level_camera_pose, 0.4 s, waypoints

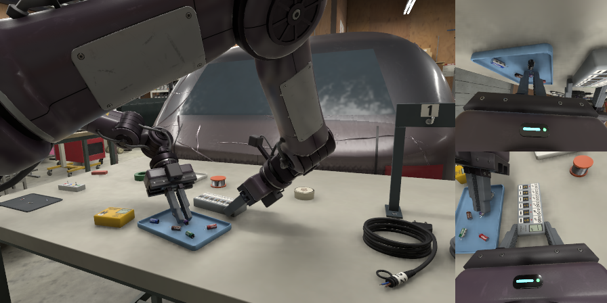R 15 255 646, -59 67 45, 60 0 80, 55. L -106 255 595, 37 71 -60, 84 1 54, 9. Camera 275, -1 19 98, 100 3 0
R504564411441567545560500580055 L474564399537571440584501554009

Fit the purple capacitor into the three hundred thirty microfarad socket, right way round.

R504564411440567545560500580045 L473562399537571440584501554000
